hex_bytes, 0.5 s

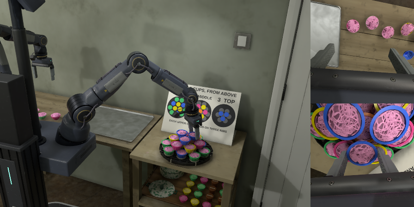R 219 789 1391, 16 99 6, -35 0 94, 59. L -661 613 1746, 0 100 0, -95 0 30, 110. Base. Camera 1644, 1 41 91, 100 -2 0

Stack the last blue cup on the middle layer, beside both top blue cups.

8077FC8287F97EF8025D6800800800800800800000800800800
